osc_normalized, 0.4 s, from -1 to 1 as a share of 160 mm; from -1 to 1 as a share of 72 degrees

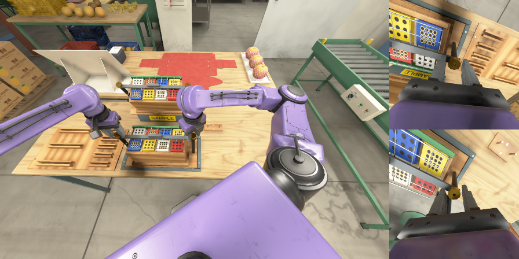R 363 -177 182, 0 0 -100, 13 -99 0, 38. L 537 103 182, 0 0 -100, 42 91 0, 38. Base. Head -31 57. Camera 111 -36 666, 47 -28 -83, -51 -86 0

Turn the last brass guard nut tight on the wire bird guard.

[-0.002, 0.001, -0.001, 0.005, -0.005, 0.649, 0.20, 0.000, 0.001, 0.001, -0.003, -0.007, 0.638, 0.19, 0.000, 0.000, 0.000, 0.000, 0.000]
